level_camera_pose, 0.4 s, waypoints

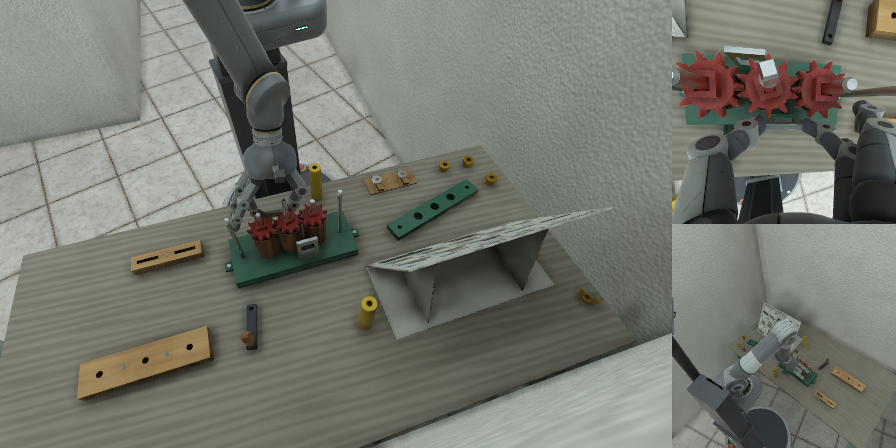R -146 661 489, -2 94 -34, -95 -12 -28, 44, tips 0 -35 176, 30 98 176, 0 33 178, -30 94 176. Base. Camera 781, 0 83 56, 100 0 0
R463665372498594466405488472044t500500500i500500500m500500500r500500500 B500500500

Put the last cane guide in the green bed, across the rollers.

R461668372505595468404495471029t500516496m500476493
